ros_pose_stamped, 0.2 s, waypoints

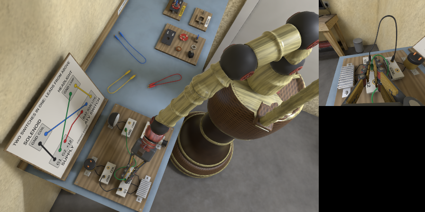R 400 628 972, 12 82 -56, 99 -12 3, 9. Base. Camera 368 780 2127, 3 -41 -91, -90 -40 15
pose: {position: {x: 0.4004, y: 0.6276, z: 0.9719}, orientation: {x: -0.658, y: -0.590, z: -0.358, w: 0.300}}
gripper: {position: 0.0089}
base: {forward: 0.0000, left: 0.0000, turn_left: 0.000}

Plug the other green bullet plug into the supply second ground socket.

pose: {position: {x: 0.3983, y: 0.6232, z: 0.9557}, orientation: {x: -0.662, y: -0.593, z: -0.352, w: 0.294}}
gripper: {position: 0.0000}
base: {forward: 0.0001, left: 0.0000, turn_left: 0.000}
